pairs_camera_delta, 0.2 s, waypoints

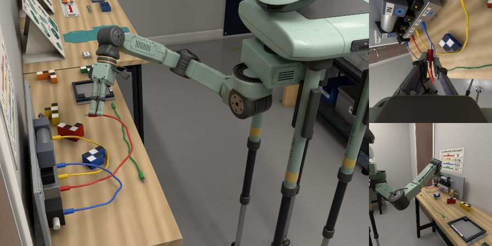R -279 -41 1440, -15 98 -12, 14 14 98, 13. Base. Camera 973, 2 -82 -57

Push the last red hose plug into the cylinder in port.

position x=-18 y=+9 z=-18 rotation rx=-3.9 ry=-8.8 rz=-2.3 grip=-13 | base forward=+0 left=+0 turn_left=+0.0
